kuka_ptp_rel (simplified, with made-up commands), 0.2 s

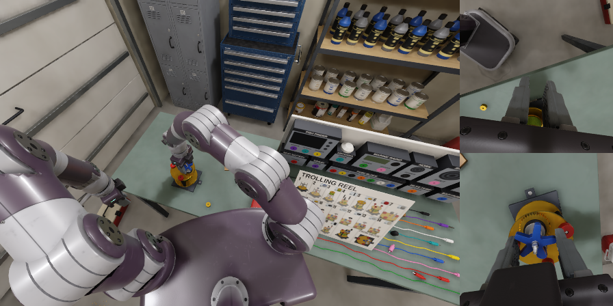R joints -37 49 20 72 0 38 164, 440 101 175, 0 0 -100, -80 60 0, 53. L joints 32 1 47 108 0 23 -92, 305 341 240, 0 0 -100, 87 50 0, 22. Torso joints 899. Base. Camera 11 -13 902, 53 -12 -84, -22 -98 0

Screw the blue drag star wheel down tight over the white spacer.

R: PTP_REL {A1 -0.04, A2 0.08, A3 -0.03, A4 -0.11, A5 -0.01, A6 0.07, A7 1.36}
R: GRIP(41.5)
L: PTP_REL {A1 0.05, A2 0.06, A3 -0.01, A4 -0.05, A5 0.03, A6 0.01, A7 -0.08}
